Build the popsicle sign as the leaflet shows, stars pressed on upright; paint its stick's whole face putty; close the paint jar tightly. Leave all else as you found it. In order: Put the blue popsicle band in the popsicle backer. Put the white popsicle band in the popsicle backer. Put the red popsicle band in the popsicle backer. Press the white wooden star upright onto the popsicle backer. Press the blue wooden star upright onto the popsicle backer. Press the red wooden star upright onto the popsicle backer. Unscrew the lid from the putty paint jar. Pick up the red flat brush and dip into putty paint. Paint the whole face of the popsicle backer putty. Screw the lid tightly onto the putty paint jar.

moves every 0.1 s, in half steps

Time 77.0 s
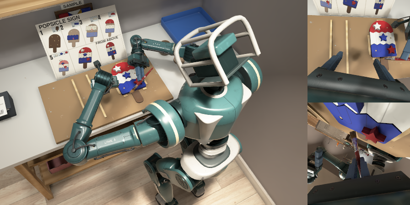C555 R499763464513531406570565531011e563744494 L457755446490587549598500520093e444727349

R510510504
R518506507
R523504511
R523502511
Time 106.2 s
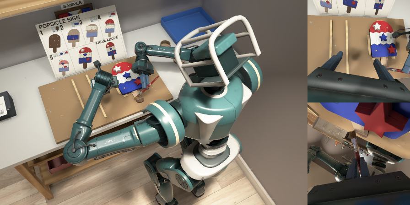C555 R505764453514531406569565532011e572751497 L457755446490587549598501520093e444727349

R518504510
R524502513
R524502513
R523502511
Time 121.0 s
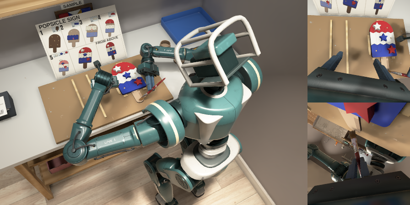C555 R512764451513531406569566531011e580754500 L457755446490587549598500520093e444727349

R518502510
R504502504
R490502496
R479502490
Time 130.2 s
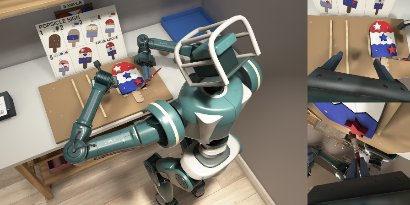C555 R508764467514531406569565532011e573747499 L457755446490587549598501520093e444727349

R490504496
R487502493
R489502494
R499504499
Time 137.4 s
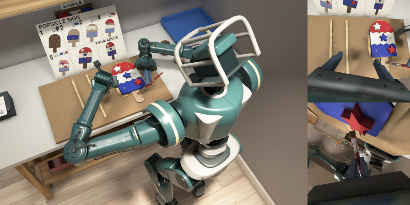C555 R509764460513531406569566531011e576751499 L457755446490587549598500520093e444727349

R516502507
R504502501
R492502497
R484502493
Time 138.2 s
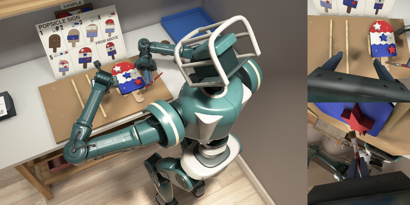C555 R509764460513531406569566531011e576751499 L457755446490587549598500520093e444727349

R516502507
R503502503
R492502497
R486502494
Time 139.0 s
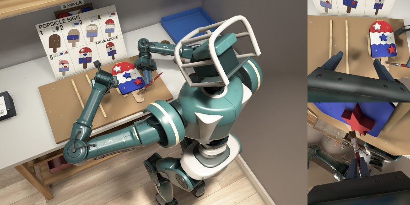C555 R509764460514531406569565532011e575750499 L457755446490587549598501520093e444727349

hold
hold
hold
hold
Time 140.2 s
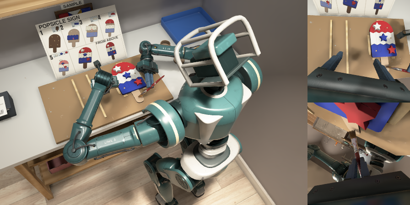C555 R511764455513531406569565531011e578752499 L457755446490587549598500520093e444727349

R516502507
R516502507
R503502503
R490502496
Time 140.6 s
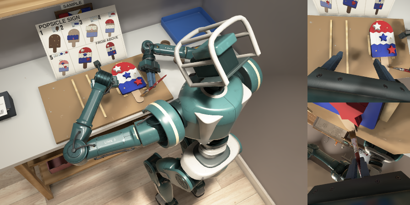C555 R513764456513531406569565531011e580753500 L457755446490587549598501520093e444727349

R483502491
R484504493
R496504499
R506504503
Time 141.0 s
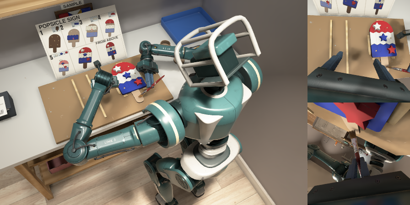C555 R511764455514531406569565532011e578752499 L457755446490587549598501520093e444727349

R513502507
R516502507
R506502503
R492502497
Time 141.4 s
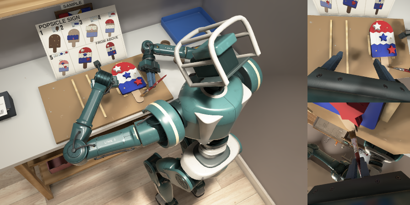C555 R513764456513531406569566531011e580753500 L457755446490587549598501520093e444727349

R484502493
R483502491
R492494497
R501484504
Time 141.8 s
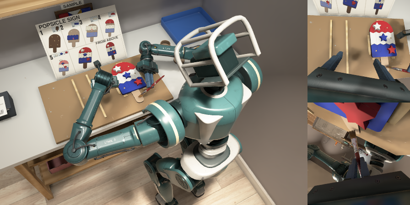C555 R511764455514532406569565532011e578752499 L457755446490587549598501520093e444727349

R515476516
R525476526
R528478531
R527480530
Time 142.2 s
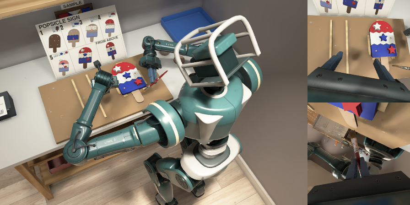C555 R516759460513532406569565532011e582750503 L457755446490587549598500520093e444727349

R515488518
hold
hold
hold
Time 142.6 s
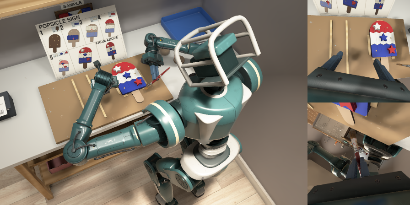C555 R517757462513532406569565532011e584750504 L457755446490587549598500520093e444727349

hold
R514504509521506501500
R530510519545514503500
R541512530562518506500
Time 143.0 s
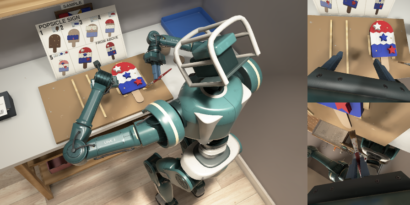C555 R520758464509547412570560539011e589746507 L457755446490587549598500520093e444727349

R545514534569518507500
R544520538574518506500
R544528541574520506500
R542540545575520507500
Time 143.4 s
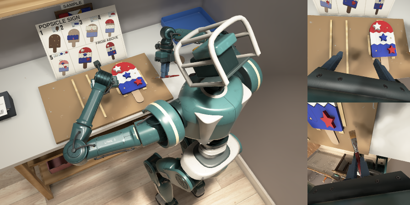C555 R529762471497582442574541553011e604735514 L457755446490587549598500520093e444727349

R539552548575520507500
R537564551574518506500
R534572554571518506500
R527568544559516506500
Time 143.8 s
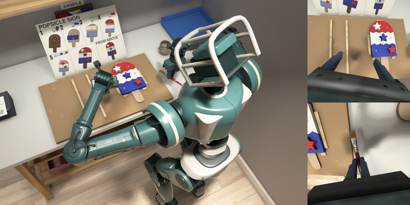C555 R538776483487599502582510556011e612732515 L457755446490587549598500520093e444727349

R520562531544512504500 L503502503501502499500
R510546518524506502500 L517506523506506497500
R503532506 L535514547510512499500
R499516501 L556520574514520497500
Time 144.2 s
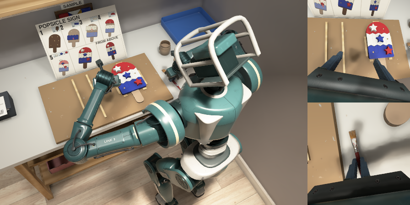C555 R541786488486596524586500552011e612736514 L461756451493585552599499516093e444730353

R500506500500500500520 L570524591520524494500
L576526596523526494500
R500496500 L577528598524528496500
R500474503500498500500 L576526596524528496500
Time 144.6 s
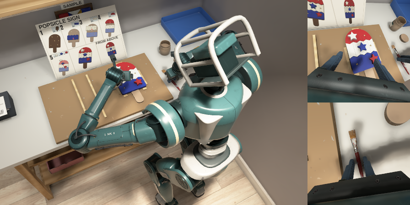C555 R541787488486596524586500552027e612736514 L475761468505577563600495498093e444741369

R503452508499490499500 L577526598523528494500
R510458533499464493500 L580526598523528494500e525544576
R518478558496438487500 L580526598523528494500
R524494572496422484500 L577524595523526494500
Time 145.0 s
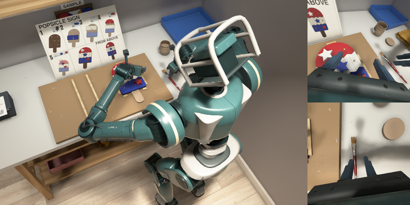C555 R543779494486597519570497571031e619730515 L494768492524564573596493474093e449751386

R527500578496414484540 L576526596524526496500
R525504579496412484540 L577526595524528496500
R527504578496414484540 L576524594521528496500
R528504579496414482534 L575524592521526496500
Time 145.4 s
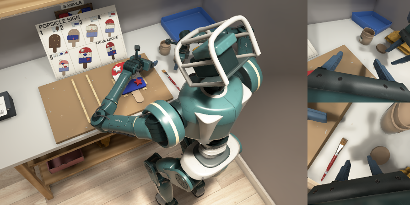C555 R549780511490599506513495599055e629726513 L511773512542551575589495454093e459758402

R528504579497416483500 L570524588521524496500
R524504567497428486500 L555520570518520496500
R518502550497444489500 L537512545513512496500
R510500527500468494500 L517506523507506499500
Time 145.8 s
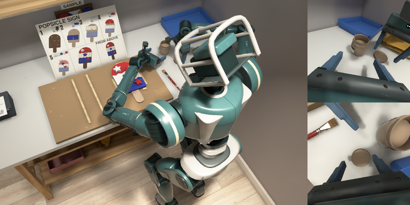C555 R554780525499600500461500592080e628725514 L523777527554540574581499441093e470760415

hold
L499500501
hold
hold
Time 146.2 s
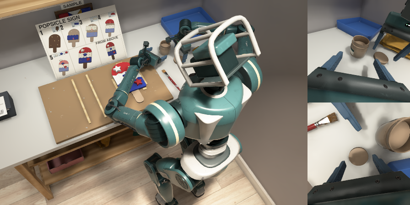C555 R554780526499600500457500590080e628725514 L524777528555539574580500440093e471760416

hold
R500518500 L511506514
R500534500499500499500 L523512531
R500536500 L531516540
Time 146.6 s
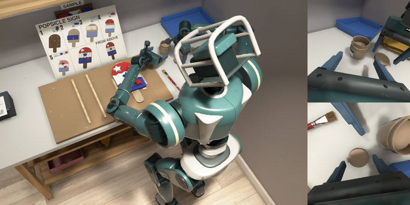C555 R554784526500600500457500590080e628726514 L526779531555539574580500440093e474760419

R500530500 L531514540
R500516500 L528510537
L524508533
L520506528
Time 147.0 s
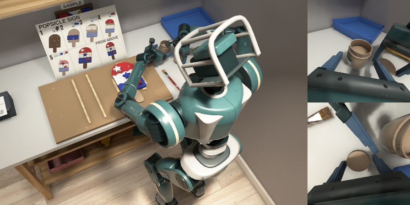C555 R554788526500600500457500590080e628728514 L532781539555539574580500440093e483759426

L517504523
L511502514
R500500500500500500460 L504502504500500500460
R499500499500500500460 L499502499499500499460
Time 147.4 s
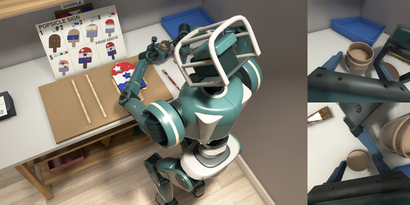C555 R554788526500600500457500590079e628728514 L535782543555539574580500440090e486759429

R499500499500500500460 L500500500499500499460
R500500500500500500460 L499500501500500500460
R500500500500500500490 L500500500500500500460
R500500500500500500490 L500500500500500500490
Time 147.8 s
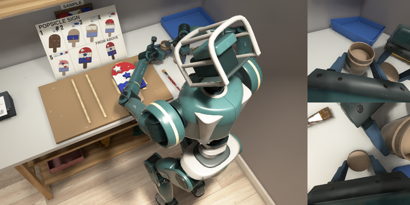C555 R554788526500600500457500590064e628728514 L535782543555539574580500440067e486758429

R500496500500500500490 L500500500500500500490
R500472500500496500500 L500500500500500500490
R501446501501486499500
R500434500501454499500
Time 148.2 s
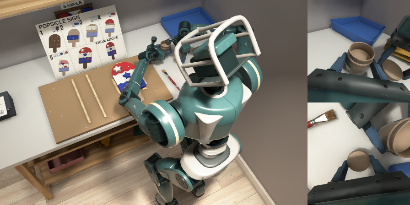C555 R554782526500600500453500588064e628726514 L535782543555539574580500440067e486758429

R499434501500422500500
R496438504500406500500
R490446510500402500500e487474504
R469462525500398500500e463478508
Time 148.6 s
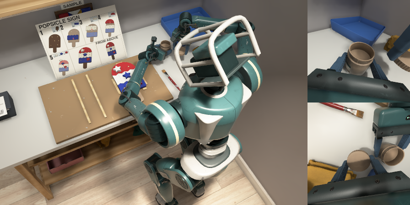C555 R553769527500600501409500542064e627720514 L535782543555539574580500440067e486758429

R448478544500398500500e438486511
R428492558499400499500
R421500565501404499500
R432504556503420500500
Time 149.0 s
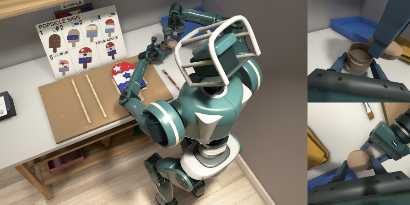C555 R539766538500600499405500470064e610718516 L535782543555539574580500440067e486758429

R450504541501444501500
R474502523501470501500
hold
hold
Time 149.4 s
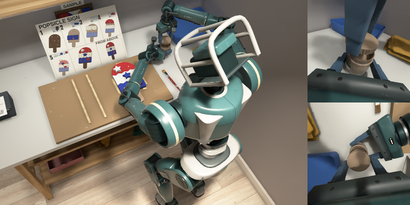C555 R533766544500600500416500445064e602718516 L535782543555539574580500440067e486758429

hold
R503508494
R504516490
R503518492
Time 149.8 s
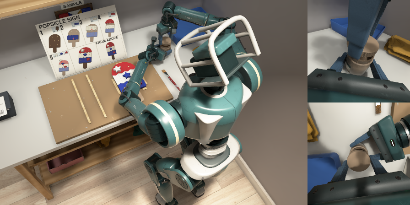C555 R533768543500600500416500446064e603719516 L535782543555539574580500440067e486758429

R501518496
R500518497
R499516499500504500500
R500516500500522500500
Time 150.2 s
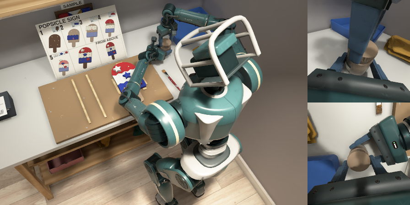C555 R533770542500600499416500446064e603720516 L535782543555539574580500440067e486759429

R500518500501544499500
R499516499503570500500
R499508501501590501500
R499506501500600500500
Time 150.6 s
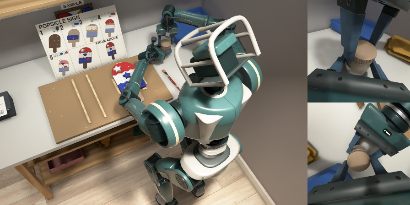C555 R533772542500600500400500491064e603721516 L535782543555539574580500440067e486759429

R499506501500604500500
R499506501501606501500
R499506501501606501500
R499506501501606501500
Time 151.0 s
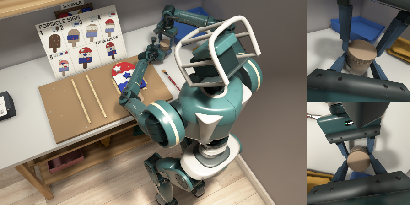C555 R533772542500600500423501563064e603721516 L535782543555539574580500440067e486759429

R499506501501604501500
R499506501501606501500
R499506501501604501500
R499506501501606501500
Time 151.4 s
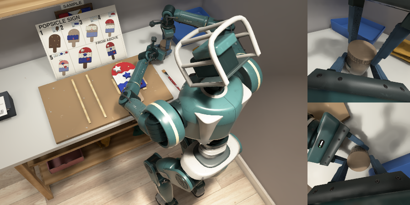C555 R533772542500600499488501599064e603722516 L535782543555539574580500440067e486759429

R499506501501608501500e503500500
R499506501503606500500
R497506503503604500500
R497506503503606500500
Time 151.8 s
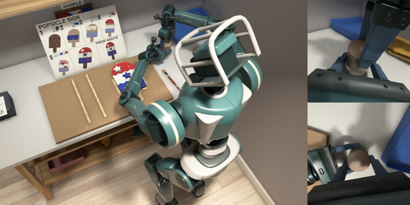C555 R533772542500600499562501578064e603722516 L534782543555539574580500440067e486759429

R500506503503606500500
R500506503503604500500
R500506503503606500500
R500506503503606500500
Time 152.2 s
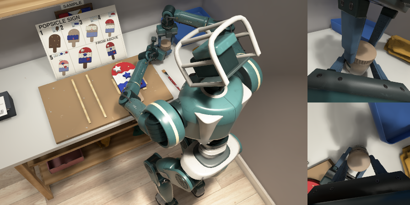C555 R533772542500600499599500512064e603724516 L534782543555539574580500440067e486759429

R500506503503606500500
R500506503503606500500
R500506503501606499500
R500506503501598499500
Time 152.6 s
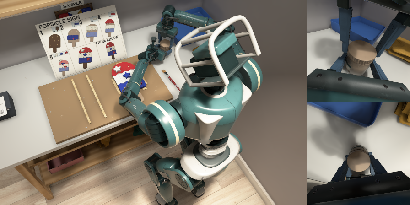C555 R533772542500600499585500447064e603725515 L535782543555539574580500440067e486758429

R500506503501586499500
R500506503501568499500
R500506503501554499500
R500506506501536499500
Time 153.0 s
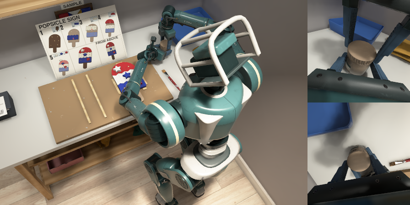C555 R533772541500600499544499410064e603725515 L535782542558539572578499437067e487758429

R500506506
hold
hold
R500506506503528500500
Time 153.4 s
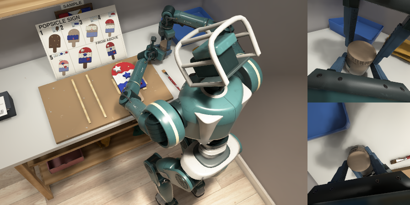C555 R533772541500600499540499409064e603725515 L535782542558539572578499437067e487758429

R500506506503540500500
R500506506501532501500
L499500501500494500490
L499500501500494500490
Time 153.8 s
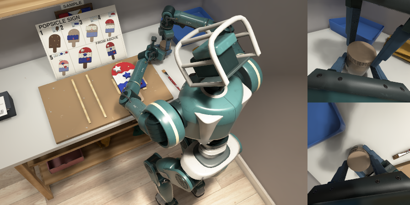C555 R533772541500600499526499403064e603726515 L535782542557539572579500438065e487758429

L499500501500494500490
hold
hold
R501506507501530499500
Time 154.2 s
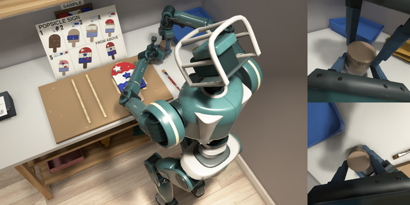C555 R533772541500600499526499403064e603726515 L535782542557539572579500438065e487758429

R501506507501546499500
R501506510503540500500
hold
hold
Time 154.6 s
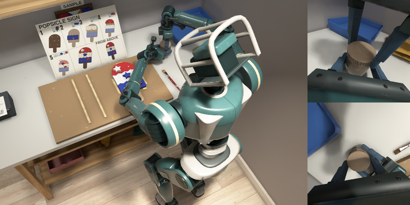C555 R533772541500600499511499401064e603726515 L535782542559539571577500436065e487758430

R501506510503524500500
R501506510503532500500
R501506510503532500500
hold
